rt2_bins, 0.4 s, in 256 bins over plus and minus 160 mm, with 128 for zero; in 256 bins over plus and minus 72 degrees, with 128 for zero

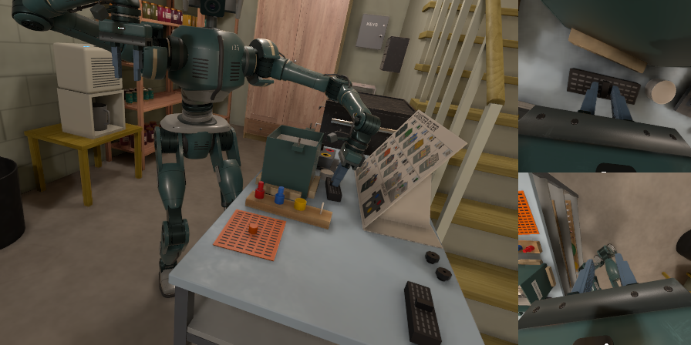R 335 -315 316, 0 0 -100, -50 -87 0, 38. L 519 298 45, -14 -20 -97, -82 57 0, 24. Base. Camera 1201 -393 433, -80 46 -39, 45 88 13

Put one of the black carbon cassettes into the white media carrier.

0 128 128 128 128 128 128 167 128 129 126 128 128 128 239 128 128 128
